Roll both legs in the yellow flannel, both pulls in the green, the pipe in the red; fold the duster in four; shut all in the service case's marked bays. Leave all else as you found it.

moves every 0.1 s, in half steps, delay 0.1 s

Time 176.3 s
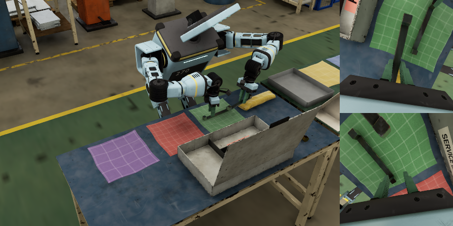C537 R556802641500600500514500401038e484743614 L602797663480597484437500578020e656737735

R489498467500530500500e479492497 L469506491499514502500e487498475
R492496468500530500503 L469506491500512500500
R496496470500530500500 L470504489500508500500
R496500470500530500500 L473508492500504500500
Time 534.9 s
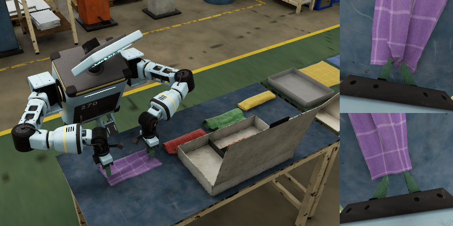C537 R424804534503600502553500415042e346744528 L474811570500600500447500585026e517741631

L500514500
L500512500
L500510500
L500508500
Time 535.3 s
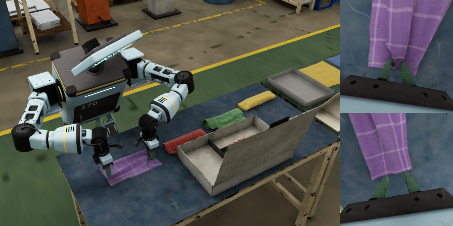C537 R424804534503600502553500415042e346744528 L474815570500600500447500585026e517743631

hold
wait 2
L501504498500500500505
L502504496500500500509
L503504497
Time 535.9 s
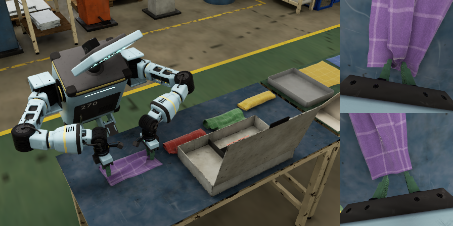C537 R424804534503600502553500415042e346744528 L474815570500600500447500585028e517743631

L503504497500500500505
L504504495
L503504497501500498504
L503504497
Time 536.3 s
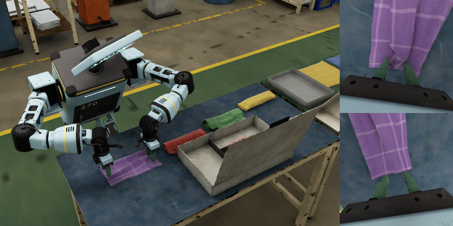C537 R424804534503600502553500415042e346744528 L475815569500600500447500585044e517743631

L503504497500500500505
L504504495
L504504495500500500504
hold
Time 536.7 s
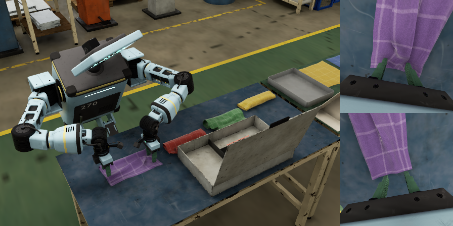C537 R424804534503600502553500415042e346744528 L476815568500600500447500585053e517743630

L503504497500500500505
L504504495
L504504495500500500504
L504504495
